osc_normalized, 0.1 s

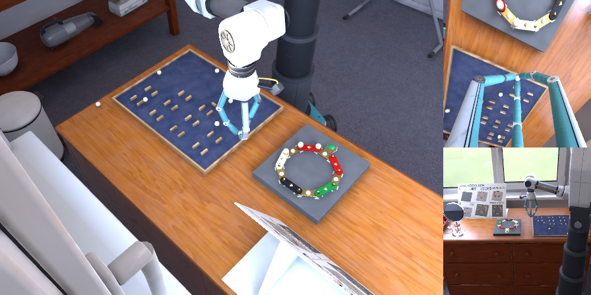R 401 -431 74, -1 0 -100, 27 -96 0, 8, tips 0 -10 199, 10 6 199, -9 5 199. Base. Camera 998 -736 837, -58 24 -78, 42 91 -3

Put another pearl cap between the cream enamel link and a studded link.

[0.134, 0.059, 0.002, 0.000, 0.000, 0.000, 1.00, 0.000, 0.000, 0.000, 0.000, 0.000, 0.000, 0.000, 0.000, 0.000, 0.000, 0.000, 0.000]
